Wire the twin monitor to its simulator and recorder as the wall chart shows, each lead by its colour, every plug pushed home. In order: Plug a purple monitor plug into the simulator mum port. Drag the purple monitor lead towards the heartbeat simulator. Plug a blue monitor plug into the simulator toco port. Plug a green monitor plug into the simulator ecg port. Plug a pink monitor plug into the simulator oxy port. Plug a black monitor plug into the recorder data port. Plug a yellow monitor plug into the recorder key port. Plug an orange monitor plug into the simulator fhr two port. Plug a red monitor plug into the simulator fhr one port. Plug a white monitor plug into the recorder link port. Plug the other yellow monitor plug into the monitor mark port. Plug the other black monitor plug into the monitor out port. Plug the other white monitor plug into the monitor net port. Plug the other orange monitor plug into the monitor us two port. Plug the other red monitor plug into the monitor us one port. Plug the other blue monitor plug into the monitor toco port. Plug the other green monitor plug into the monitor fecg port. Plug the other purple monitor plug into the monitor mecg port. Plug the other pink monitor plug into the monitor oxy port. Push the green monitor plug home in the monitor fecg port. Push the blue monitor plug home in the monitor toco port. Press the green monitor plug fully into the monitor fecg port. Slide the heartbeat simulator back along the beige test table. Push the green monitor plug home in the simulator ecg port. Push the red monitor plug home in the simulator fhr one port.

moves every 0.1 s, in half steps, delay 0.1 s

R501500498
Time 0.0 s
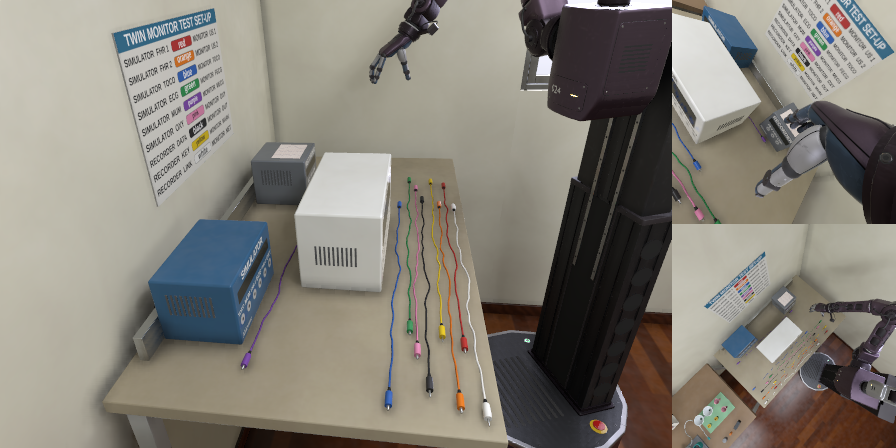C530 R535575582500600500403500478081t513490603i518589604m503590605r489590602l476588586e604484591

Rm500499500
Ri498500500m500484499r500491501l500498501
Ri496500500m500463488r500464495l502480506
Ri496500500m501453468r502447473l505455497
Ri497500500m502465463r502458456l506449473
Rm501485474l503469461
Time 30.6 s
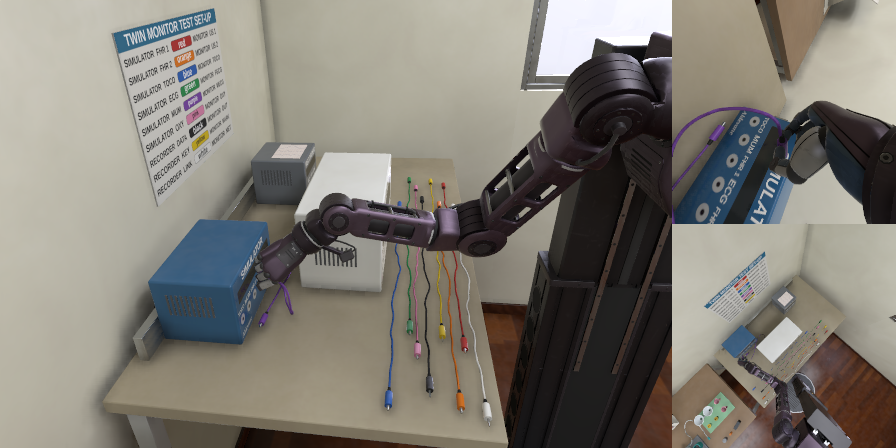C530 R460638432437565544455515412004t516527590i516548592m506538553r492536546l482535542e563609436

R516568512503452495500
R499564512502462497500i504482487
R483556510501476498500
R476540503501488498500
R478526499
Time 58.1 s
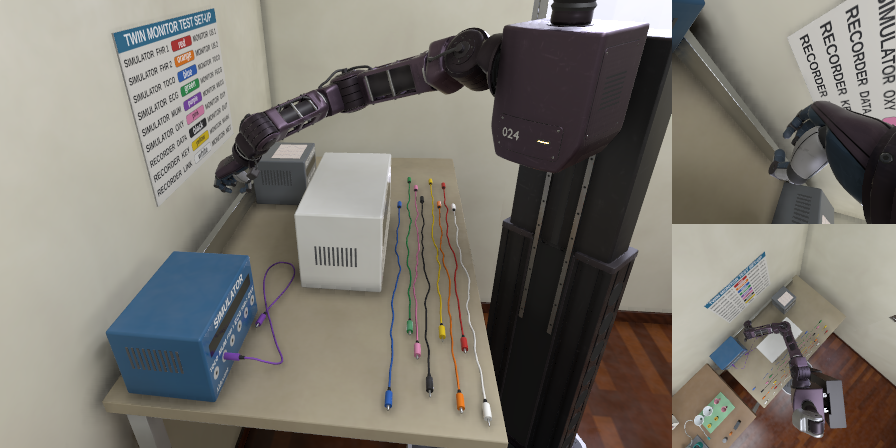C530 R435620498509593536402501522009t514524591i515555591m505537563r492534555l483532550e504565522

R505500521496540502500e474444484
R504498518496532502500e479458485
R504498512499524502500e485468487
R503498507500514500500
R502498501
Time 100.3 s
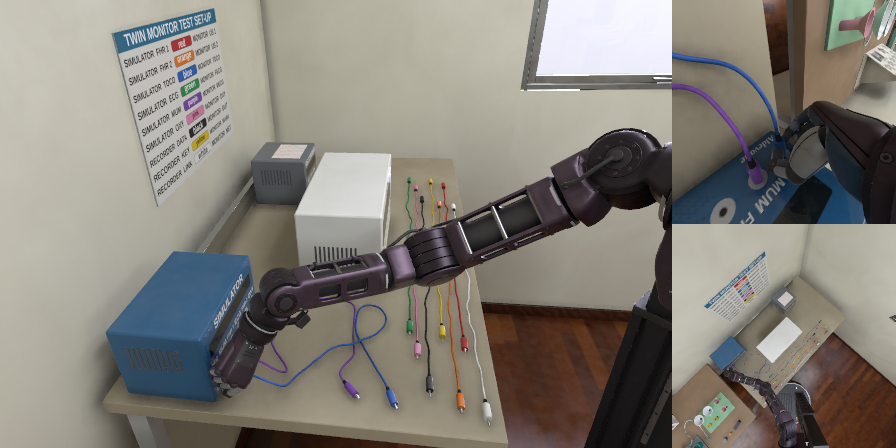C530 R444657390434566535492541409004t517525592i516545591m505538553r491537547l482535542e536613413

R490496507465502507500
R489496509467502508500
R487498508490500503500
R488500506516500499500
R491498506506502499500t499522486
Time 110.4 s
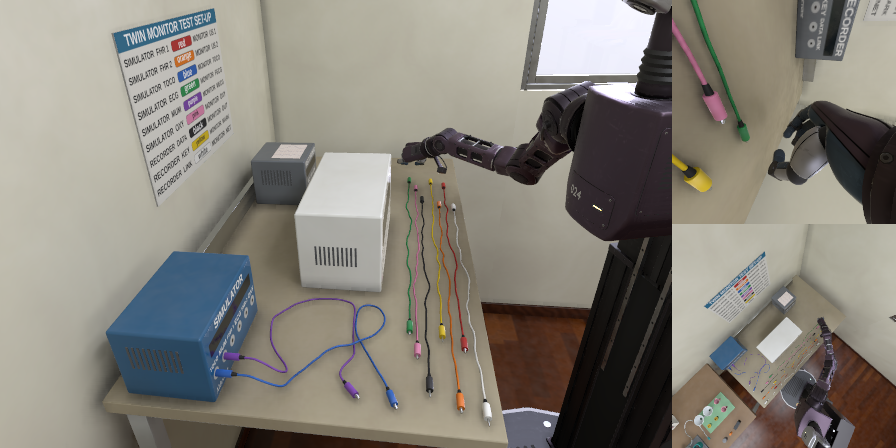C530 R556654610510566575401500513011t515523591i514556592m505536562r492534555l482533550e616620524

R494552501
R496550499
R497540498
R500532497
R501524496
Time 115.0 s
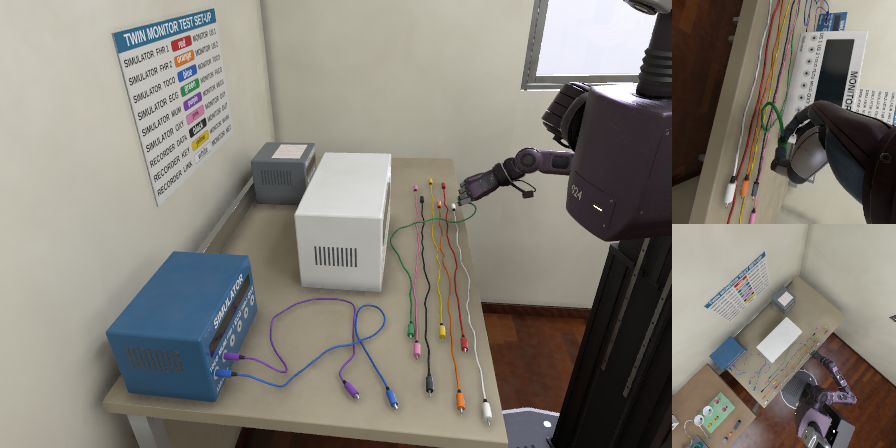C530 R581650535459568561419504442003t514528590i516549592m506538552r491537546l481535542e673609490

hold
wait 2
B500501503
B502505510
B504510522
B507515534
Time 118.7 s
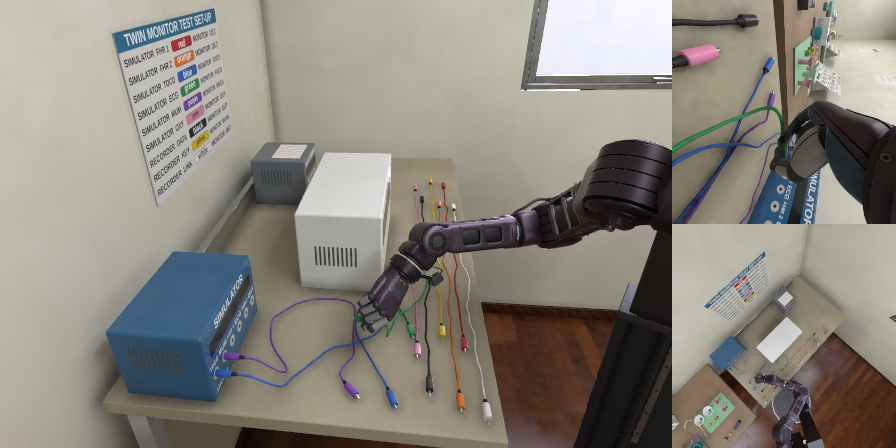C530 R499650416428568513485503401003t515527590i515548592m506537553r491537547l481535543e594620446

R379498508t502516491i503485490e381494492
R381498506502500501500t503518489i502483487
R386502505t503520487i504481486
R396506505502500501500
R415516506
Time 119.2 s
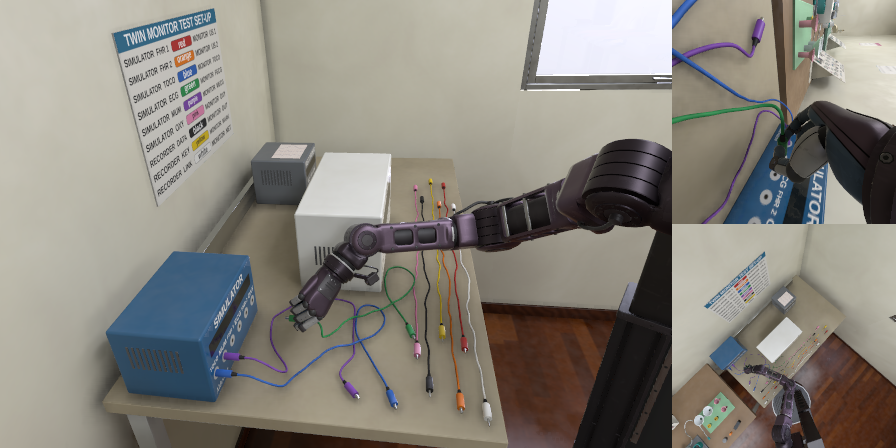C530 R469651418428568513485503401003t517528591i515548592m506537553r491537547l482535543e565617441

R435524505t501520487
R455528505
R472524502
R487514501
Rt500518488i504483488
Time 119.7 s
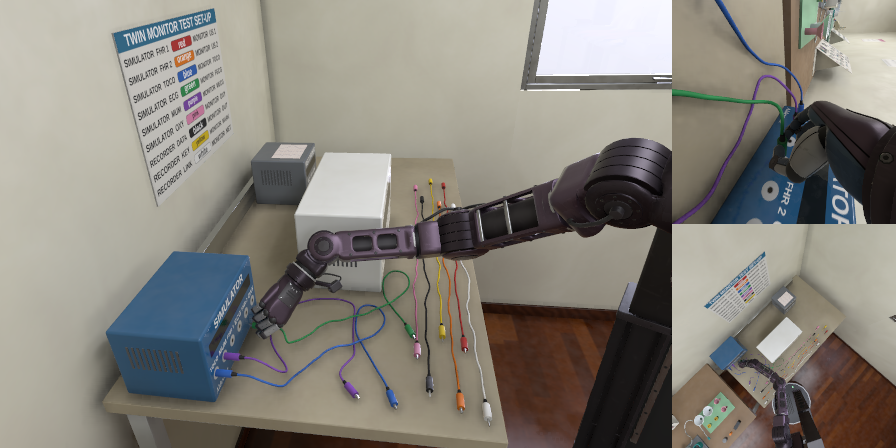C530 R455657419428568513485503401003t517528591i515548592m506537553r491537547l482535543e553616433

Rt500514492i503487492m500501499
R504500498t499509495i502491495l500500499
R501500498502498501500
R496498502501492506500
R489496505500488510500l500500501
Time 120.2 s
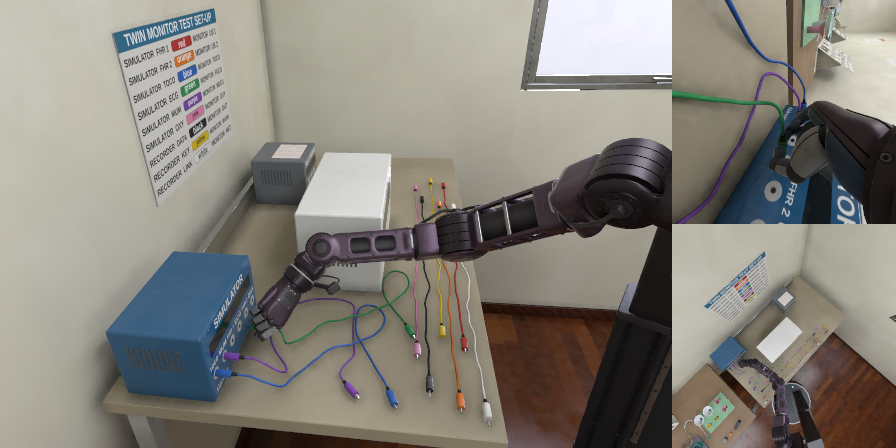C530 R454657419427567513486504401003t515528590i516549592m506538552r491537546l481535542e553616433

R486498502501490508500
R490500497
R492500494
R492498494
R492498497
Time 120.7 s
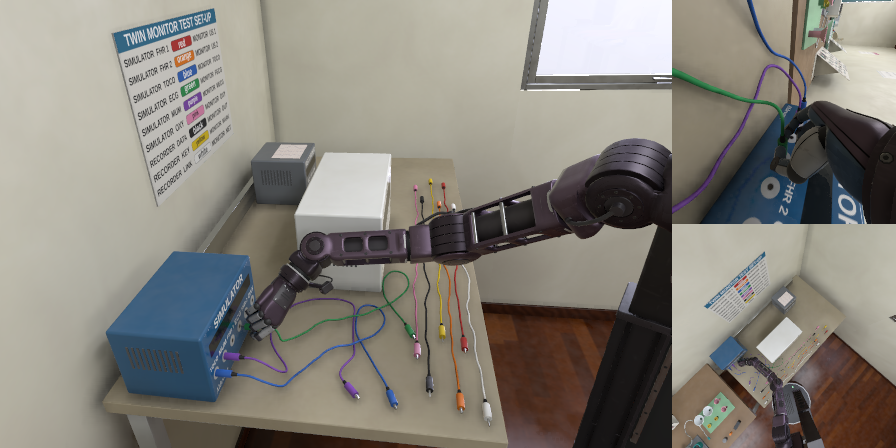C530 R451657420423563509491504400003t515528590i516549592m506538552r491537546l481535543e549616430

R493498500
R493498503t501511494i501489493m500499501l501500500
R493498503t501513493i502487492
Rt501515492i500486490
Rt502517491i500484489
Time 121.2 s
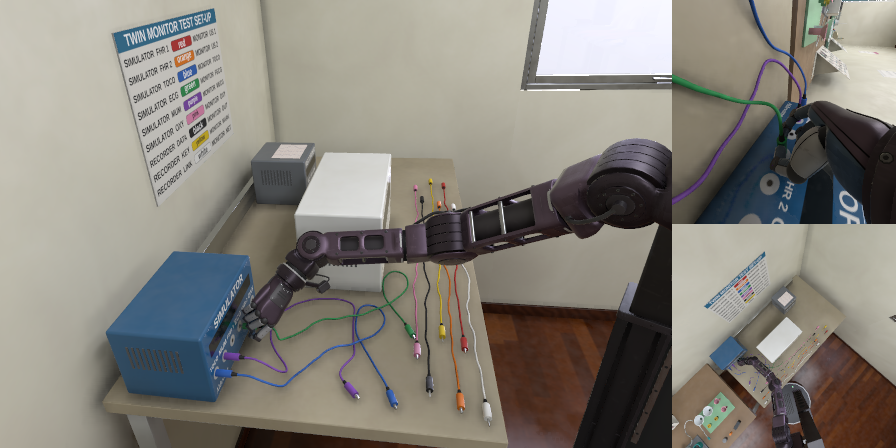C530 R450657420423564509491504400003t515528590i518548592m506538553r491537547l481535543e548615429

Rt503519490i503482488
Rt503520489i503482487
Rt503520488
hold
R496496499500504500500
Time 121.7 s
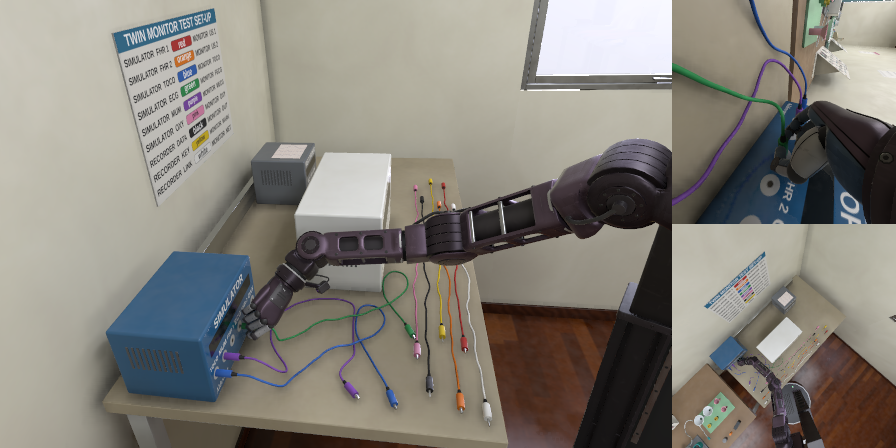C530 R450657420423564509492504400003t515528590i515549592m506537553r491537547l481535543e548615429

R494496498500508500500
R491496499500508500500
R490498500
R490498503510502500500
R492498501524500497500
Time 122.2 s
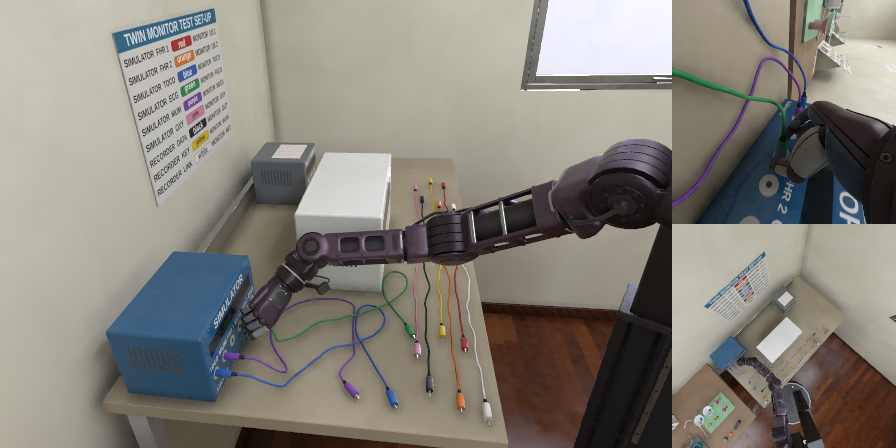C530 R449657420424564512488504401003t516527590i515549591m506537553r491537547l481535543e548615429

R490498500535500495500
R490498500538502495500
R489498502538502495500
R489498502539500493500
R489498502521500498500
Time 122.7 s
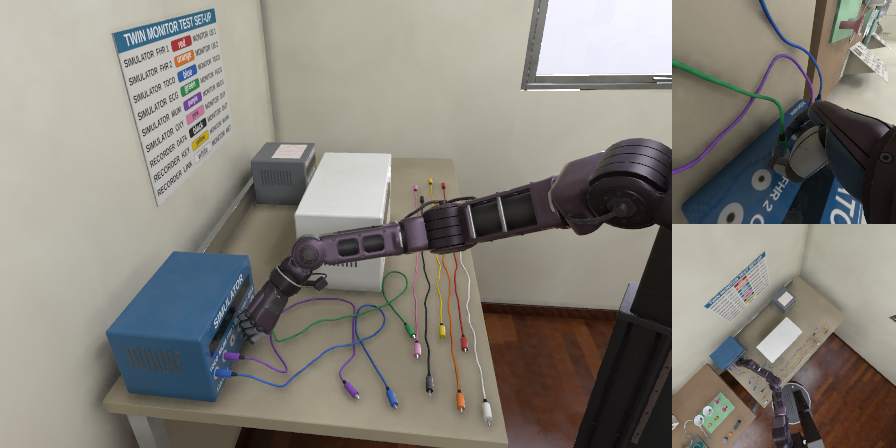C530 R449657420427561531489535407003t518528590i515549591m506537553r491537547l481535543e545609432

R490498503490502503500
R492496504469502505500
R491496506461500507500
R491498506461500507500
R489498505463502508500
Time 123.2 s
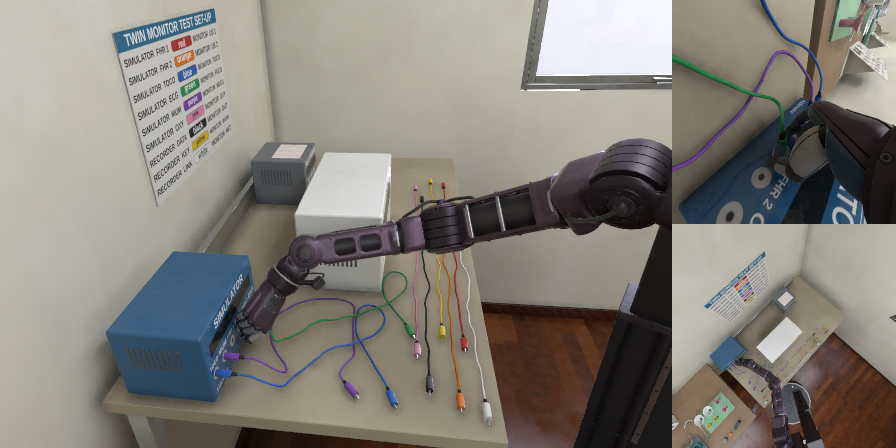C530 R448657420426564522489520403003t517528590i515549592m506537553r491537547l481535543e546612430

R492498501471502506500t499518489
R496498499
R500498497
R502498497
R502498497t501518489
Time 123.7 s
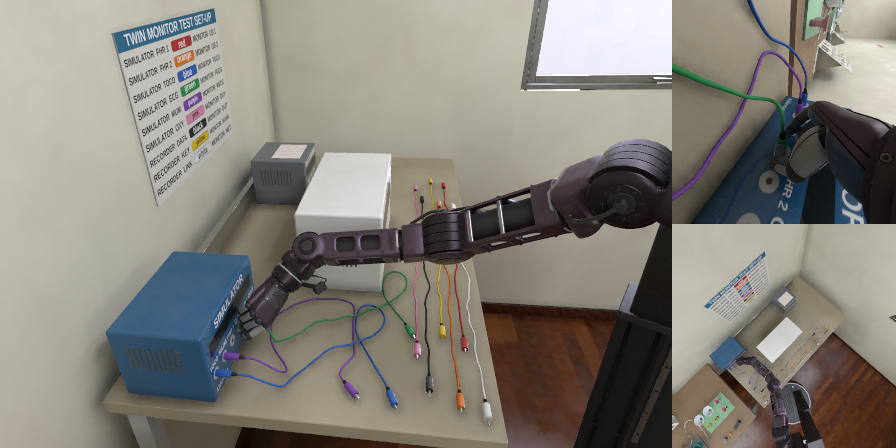C530 R448657420424564512488504401003t516529589i515550592m506537553r491537547l481535543e546614429

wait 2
Rt501512494i503486492
R502500497t500504498i501496498
Rt500499500i500501500
Rt500497500i500504500
Rt500495500i499505500
hold
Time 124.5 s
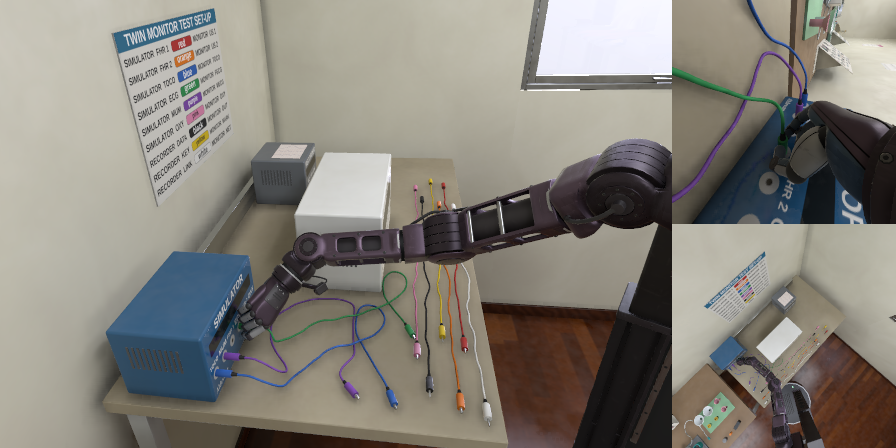C530 R448657420424564512487504401006t516526590i515552592m506537553r491537547l481535543e547614429

Rt500499500i500503500m500500501r500499501l500499501
Rt499500501m500499505r501497503l501498504
Rm500500505r500499504l500499503
Ri500500499m500500505r500498504l501499505
R503494500t499500500m500500505r500499505
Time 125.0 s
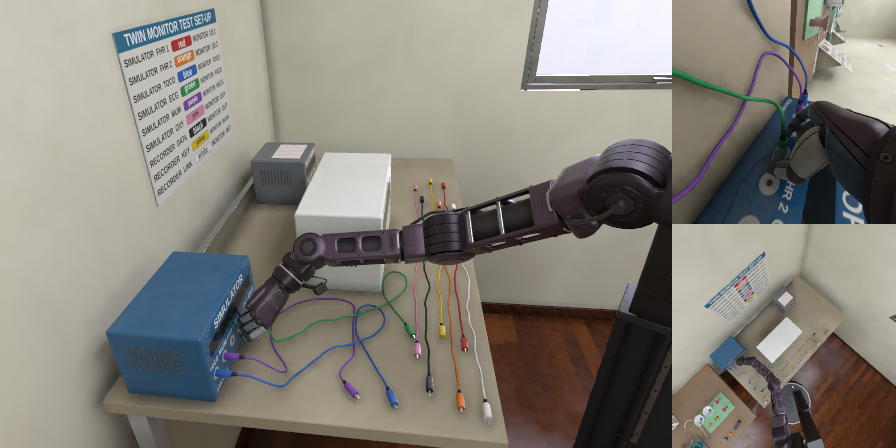C530 R448657420424564512487504401010t515524590i515556592m506537557r491535550l482534546e547614429

R504482498l501499503
R507470497r500501503
R512458496r500500501l500500501
R521454495r500500501
R523458495m500500501e524488532
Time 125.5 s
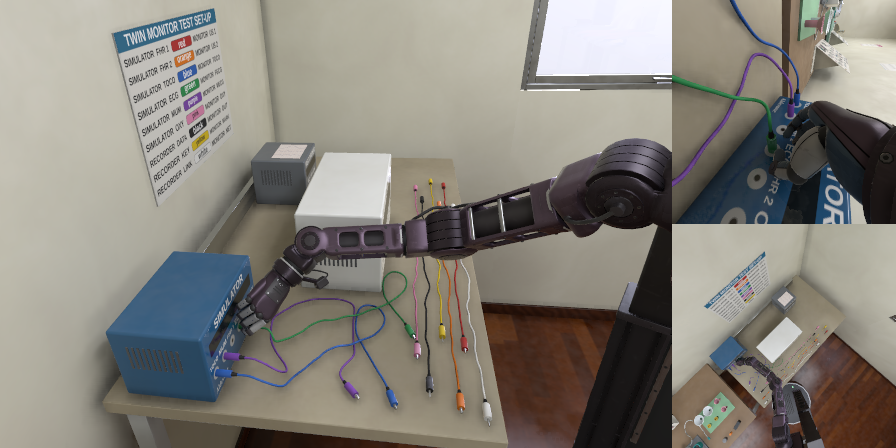C530 R449651420424564512487504401010t514524590i515555591m506537562r492534555l482533550e550613434

R523470495e521490525
R513484495e511494513
R505494496
hold
hold
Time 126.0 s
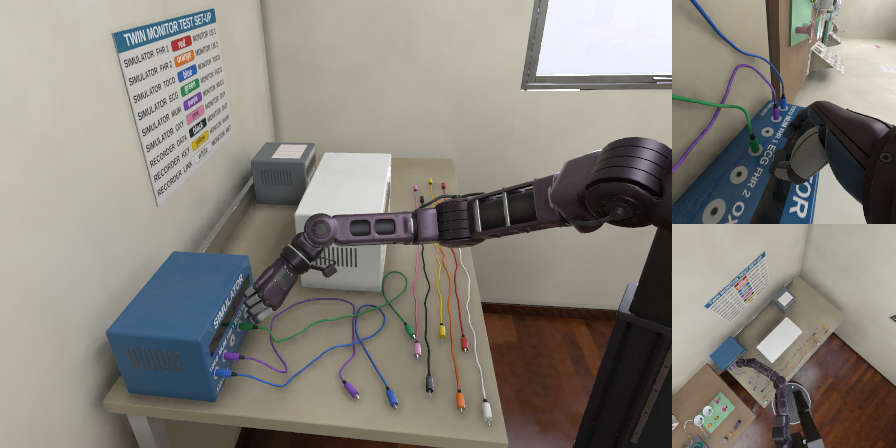C530 R453645419424564512487504401010t514524590i515555591m506537563r492534555l482533550e553611438

R503488510499506502500t500499500i500501500
R505476523499514502500
R509464536500524500500
R512454545498530499500t500499500
R514442556497536500500
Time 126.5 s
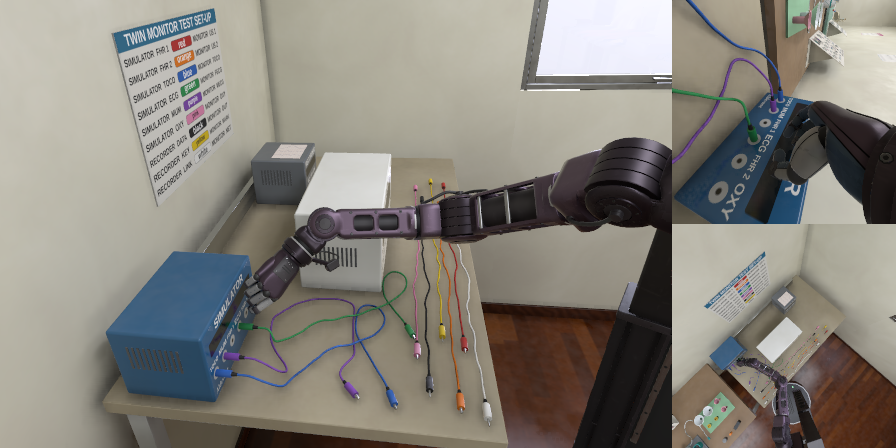C530 R454640425426564521475503403011t514523590i515556591m506537563r492534555l482533550e557609442

R514434566499542502500
R514428574499546502500
R514426576498548499500
R513428571498548499500
R511434564499544502500
